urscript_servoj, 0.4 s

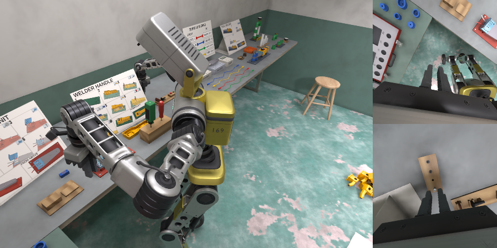R joints 79 85 -98 73 -85 71 32, 355 -596 56, 0 0 -100, -71 -71 0, 16. L joints 146 72 -122 115 -66 104 25, 340 331 317, 0 0 -100, -28 -96 0, 13. Torso joints 434. Base. Camera 74 830 883, -2 -81 -59, -100 -2 6
servoj([1.3751, 1.4864, -1.7130, 1.2790, -1.4890, 1.2446, 0.5650]) # right
rq_move(218) # right
servoj([2.5464, 1.2569, -2.1214, 2.0098, -1.1569, 1.8087, 0.4337]) # left
rq_move(224) # left
set_torso([0.434])
set_base([0.000, 0.000, 0.0000])

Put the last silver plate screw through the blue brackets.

servoj([1.3293, 1.4626, -1.7321, 1.2554, -1.4688, 1.1818, 0.5602]) # right
set_base([0.000, 0.000, 0.0004])
